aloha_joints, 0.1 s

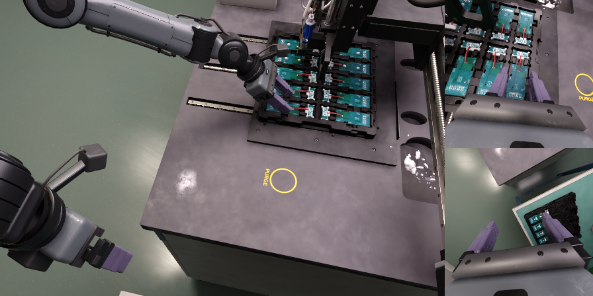R joints 7 -4 -22 104 6 -106 102, 450 -71 1154, 7 9 -99, 99 8 8, 94. L joints 16 -10 59 60 -12 -25 145, 515 472 929, 67 24 -70, 34 -94 0, 44. Torso joints 743. Base. Camera 675 -65 1620, -28 41 -87, 85 53 -2
[0.278, -0.174, 1.028, 1.054, -0.205, -0.435, 2.528, 0.47, 0.123, -0.077, -0.377, 1.814, 0.105, -1.856, 1.773, 1.00, 0.743, 0.000, 0.000, 0.000]

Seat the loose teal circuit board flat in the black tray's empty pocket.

[0.257, -0.212, 1.012, 1.160, -0.202, -0.496, 2.546, 0.57, 0.123, -0.077, -0.377, 1.814, 0.105, -1.855, 1.773, 1.00, 0.743, 0.000, 0.000, 0.000]
